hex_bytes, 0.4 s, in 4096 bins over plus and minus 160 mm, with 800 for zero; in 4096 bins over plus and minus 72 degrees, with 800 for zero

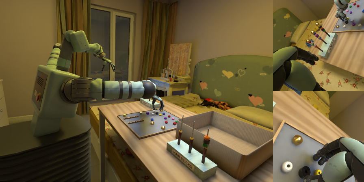R 175 377 1034, 0 100 0, 100 0 7, 34, tips 13 16 104, 18 62 106, 3 62 106. L -239 132 1265, 0 100 0, -100 0 -4, 81, tips 13 10 103, 18 -89 104, 3 -90 105. Base. Camera 1209, 1 23 97, 100 -5 0

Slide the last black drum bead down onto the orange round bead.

7FD803943800800800ADC7FE8368008017BD80180C7C0801800800800800800800000800800800800800800800800800800800800
